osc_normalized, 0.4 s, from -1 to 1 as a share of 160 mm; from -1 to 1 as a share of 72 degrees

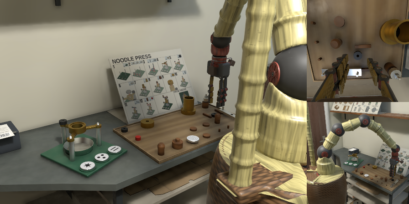R 647 -236 884, -1 0 -100, 98 21 -1, 46. Base. Camera -429 566 1372, 85 -39 -35, -41 -91 1

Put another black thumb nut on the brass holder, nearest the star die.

[-0.002, 0.002, -0.175, 0.000, 0.000, 0.000, 0.30, 0.000, 0.000, 0.000]
